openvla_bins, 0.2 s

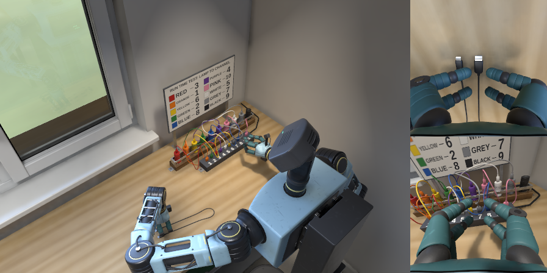R 209 23 1648, -62 -39 69, 79 -31 53, 19, tips 19 -18 131, 19 17 131, -19 18 131, -19 -18 131. L -180 380 1441, 2 71 70, -41 -63 65, 20, tips 19 18 109, 19 -18 109, -19 -18 109, -19 18 110. Base. Camera 1294, -2 -71 -70

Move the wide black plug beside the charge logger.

128 128 128 128 128 128 42 128 128 128 128 128 128 128 128 128 128 128 128 129 134 133 128 128 128 45 128 128 128 128 128 128 128 128 128 128 128 128 128 128 128
